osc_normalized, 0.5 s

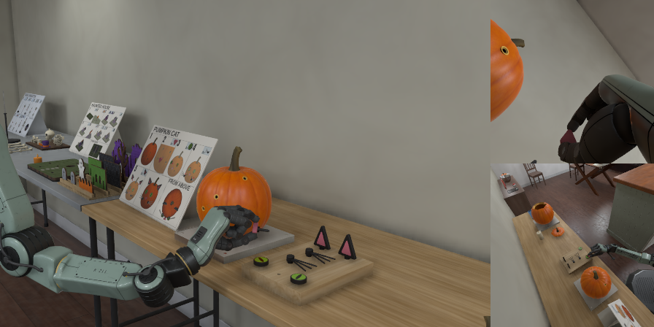R 745 -78 864, 89 42 -18, 14 11 98, 8, tips 20 38 148, 21 77 150, 8 54 76, -14 51 68. Base. Camera 661 -1173 1244, 6 98 -20, 100 -6 1

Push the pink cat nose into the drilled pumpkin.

[-0.406, 0.219, -0.003, -0.366, -0.217, 0.380, 1.00, 0.000, 0.000, 0.000, 0.000, 0.000, 0.000, 0.000, 0.000, 0.000, 0.000, 0.000, 0.000, 0.000, 0.000, 0.000]
